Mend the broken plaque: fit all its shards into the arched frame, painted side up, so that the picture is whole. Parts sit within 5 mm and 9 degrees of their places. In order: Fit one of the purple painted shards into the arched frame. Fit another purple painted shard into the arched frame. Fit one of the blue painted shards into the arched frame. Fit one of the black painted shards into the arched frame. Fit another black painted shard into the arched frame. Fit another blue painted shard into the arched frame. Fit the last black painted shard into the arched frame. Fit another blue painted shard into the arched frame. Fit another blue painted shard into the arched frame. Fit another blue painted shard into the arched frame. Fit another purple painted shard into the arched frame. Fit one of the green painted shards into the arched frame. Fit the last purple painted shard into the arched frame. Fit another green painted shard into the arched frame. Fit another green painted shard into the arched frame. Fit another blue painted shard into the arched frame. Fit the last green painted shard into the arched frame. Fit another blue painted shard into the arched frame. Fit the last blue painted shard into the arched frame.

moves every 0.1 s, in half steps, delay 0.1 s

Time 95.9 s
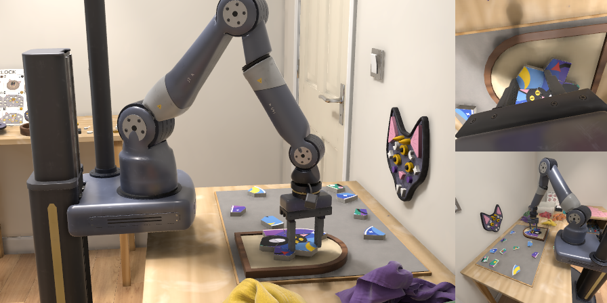C515 R549641559500600500404500472056e512507572

hold
R497492508
R493478519500498500500
R486470546500496500500
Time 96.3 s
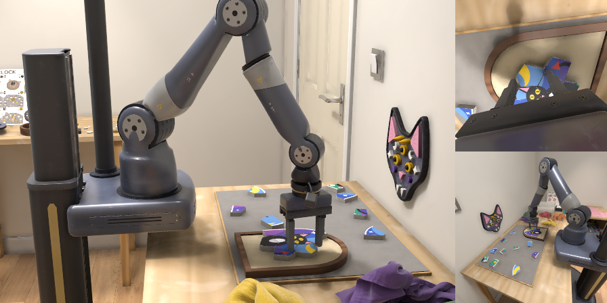C515 R549640560500600500404500472060e512507573

R476476579500492500500
R468486602500490500500
R467494612500490500500
R466498614500490500500
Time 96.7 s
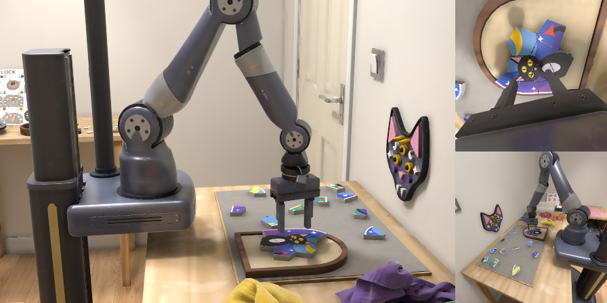C515 R543636578500600500406500466060e508501583

R466500616502490500500
R467506608502490500495
R472514593502490500500
R477522573
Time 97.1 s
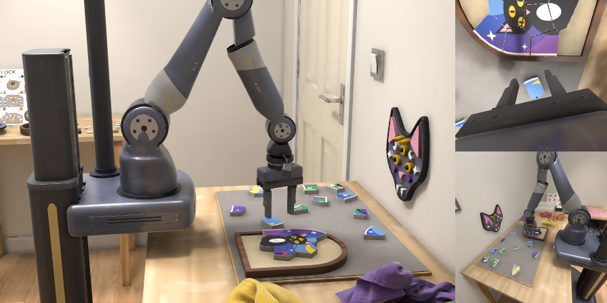C515 R536637602500600500409500459055e506499598

R486526546502496500500
R494520523
hold
R498502500500500500500
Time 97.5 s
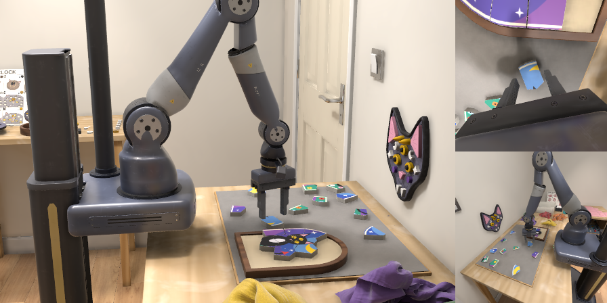C515 R534641611500600500410500456055e509501606

R498500498
hold
hold
R500506500
R500512500
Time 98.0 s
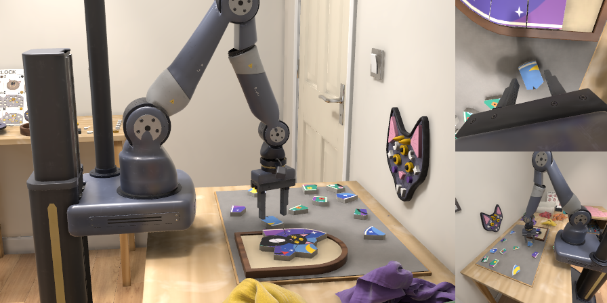C515 R534641611500600500410500456055e509502606

R498518500
R498520498
R500516498
R500510500
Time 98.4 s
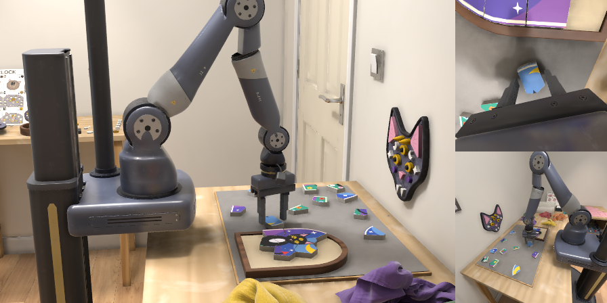C515 R534646611500600500410500456055e513504606

hold
hold
R498500498500500500483
hold
hold
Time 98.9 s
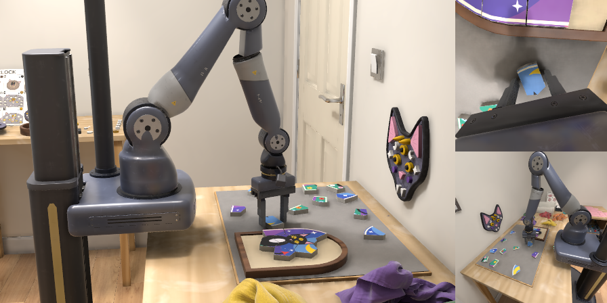C515 R534647611500600500410500456054e514506607

hold
hold
hold
R500498500500500500495
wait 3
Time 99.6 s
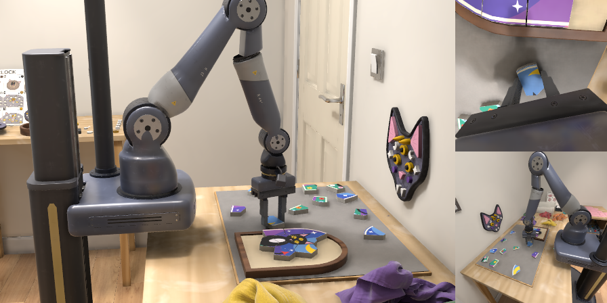C515 R534647611500600500410500456041e514506607

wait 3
R499474496
R504448487500494498500
R526442456500478498500
R548450421500464500500
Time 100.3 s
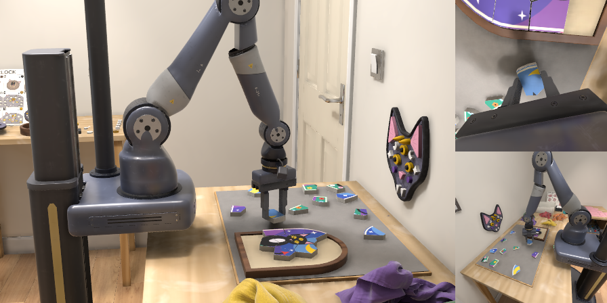C515 R535640609501600500412500453041e510502605

R563470395500454502500
R568488388500448500500
R570498386498448500500
R568502388498448500500
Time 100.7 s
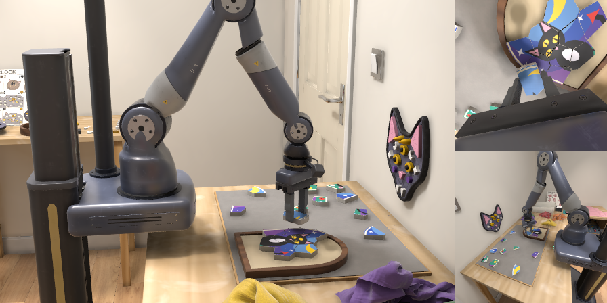C515 R549634587500600501433501426041e508500591

R563506395498450500500
R557510406498456500500
R540516432498468500500
R525518458500480500500
